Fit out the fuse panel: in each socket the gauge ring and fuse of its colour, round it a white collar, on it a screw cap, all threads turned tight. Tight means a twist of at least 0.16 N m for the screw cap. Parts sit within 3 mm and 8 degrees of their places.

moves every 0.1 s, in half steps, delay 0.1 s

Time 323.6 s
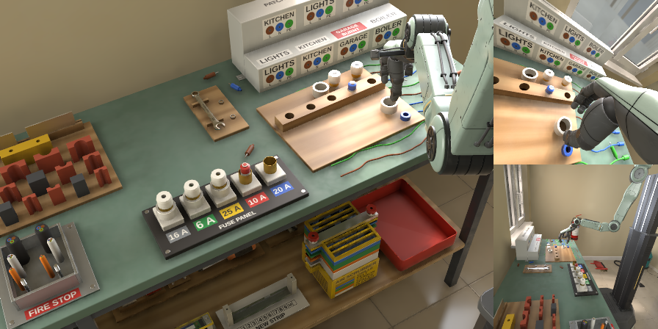C546 R576722530500600500501500600050t520521648i531591650m508591650r487548580e576661414

R500512500
R500524500
R500534500
R500540500
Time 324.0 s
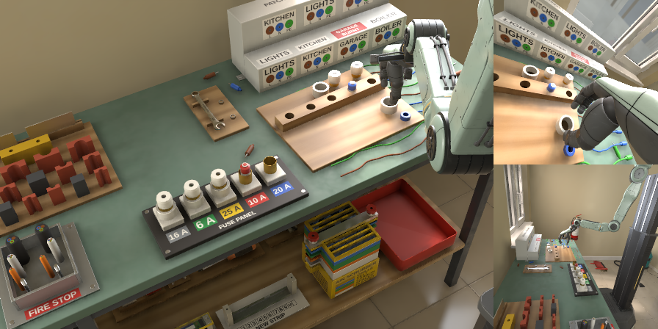C546 R576727530500600499500501600050t520521648i531591650m508591650r487548580e576661415

R500536500
R499528499
R499516499
R500506500
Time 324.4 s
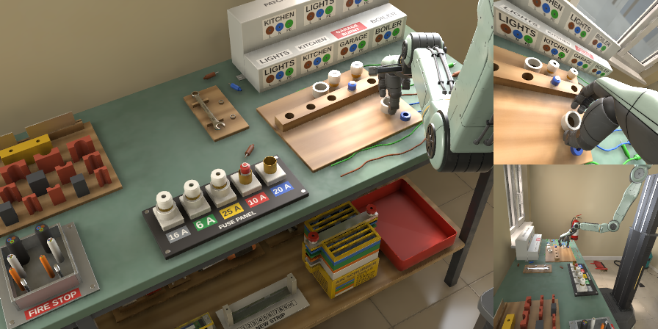C546 R576734530500600500501500600050t520521648i531591650m508591650r487548580e576661415

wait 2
Rt500501500i500498500m500498500
Rt500505500i500495500m500495500
Rm500495500
Ri500495500m500495500
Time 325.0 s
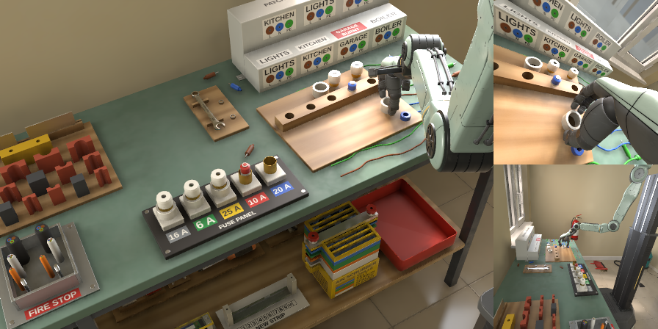C546 R576734530500600500501500600044t520524648i531587650m508588650r487548580e576661415

Rt499503500i500495500m500495500
Rt499503500i500495500m500495500
Rt500499500i500499500m500499500
Rt501504499i500499499m500499499r500500499
